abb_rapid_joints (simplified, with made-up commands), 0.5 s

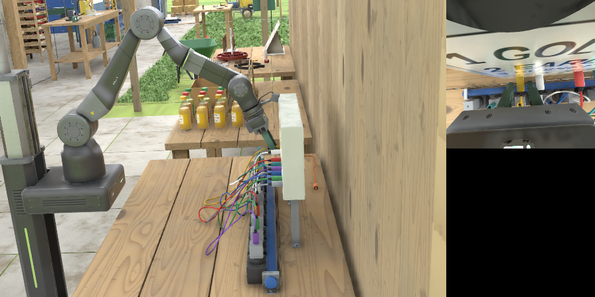R joints -2 46 73 -2 35 4, 725 -45 198, 43 0 -90, -1 -100 0, 28. Torso joints 503. Base. Camera 717 -1882 794, -8 95 -31, 100 6 -7
MoveAbsJ [-2.2,45.9,73.5,-2.1,35.0,4.5], v10, fine, tool0;
g_MoveTo 27.6;
Set_torso [503.4];
Set_base [0.0,0.0,0.0];

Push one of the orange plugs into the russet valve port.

MoveAbsJ [-2.5,42.4,74.6,-2.5,37.9,5.5], v30, fine, tool0;
Set_base [0.2,0.0,0.0];
